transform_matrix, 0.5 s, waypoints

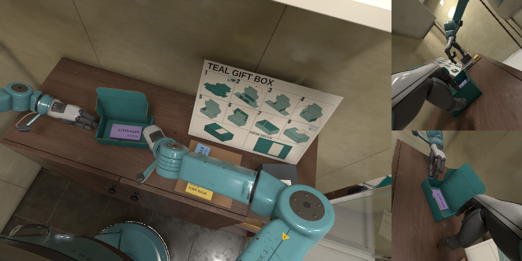R 449 -55 108, 9 4 -99, 74 67 9, 39, tips 15 9 124, 15 84 125, 7 43 74. L 466 188 55, 8 -51 -85, -12 85 -52, 13, tips 15 -27 125, 15 -67 126, 7 -43 74. Base. Camera 211 -199 797, 43 5 -90, 28 -96 8
right matrix: -0.669 0.737 0.094 0.449 0.743 0.669 0.036 -0.055 -0.036 0.094 -0.995 0.108; gripper: 0.039; thumb: 0.015 0.009 0.124; index: 0.015 0.084 0.125; middle: 0.007 0.043 0.074
left matrix: -0.989 -0.122 0.082 0.466 -0.147 0.846 -0.512 0.188 -0.007 -0.519 -0.855 0.055; gripper: 0.013; thumb: 0.015 -0.027 0.125; index: 0.015 -0.067 0.126; middle: 0.007 -0.043 0.074
base: 0.000 0.000 0.000

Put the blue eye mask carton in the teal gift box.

right matrix: -0.889 0.456 0.038 0.464 0.457 0.889 0.022 -0.129 -0.024 0.037 -0.999 0.102
left matrix: -0.989 -0.128 0.076 0.465 -0.149 0.856 -0.495 0.190 -0.002 -0.500 -0.866 0.046; gripper: 0.000; index: 0.016 -0.055 0.123
